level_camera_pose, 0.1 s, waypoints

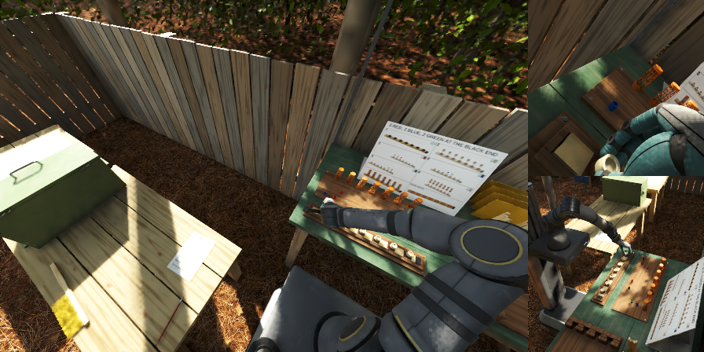R 253 681 365, -2 100 8, 52 -6 85, 11, tips 13 28 104, 20 51 105, 5 52 104. Base. Camera 726, 0 77 64, 100 0 0
R563670341498600508552494585011t500500500i500500500m500500500 B500500500

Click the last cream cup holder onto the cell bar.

R563671341499600507552495585000t500516494i499491497m500493498
